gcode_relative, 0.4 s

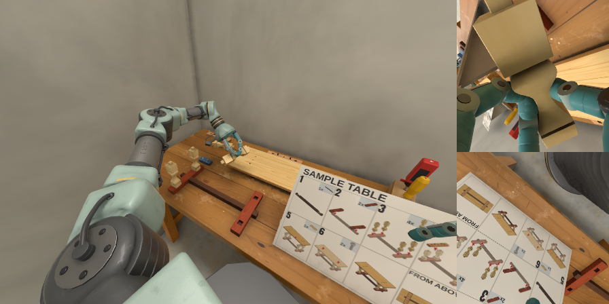R 353 -136 326, 0 0 -100, -37 93 0, 142, tips 0 -82 147, 71 41 147, -71 41 147. L 522 427 185, 6 -74 -67, 10 67 -73, 12, tips 0 22 145, 13 -6 142, 3 -3 143. Base. Head 45 35. Camera 89 64 584, 58 58 -57, 70 -71 0

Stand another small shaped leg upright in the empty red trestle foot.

T1 G91 G1 X-0.3 Y-0.1 Z0.1
T2 G91 G1 X-5.9 Y-34.5 Z-11.5 A-6.9 B22.1 C12.9 S11.3
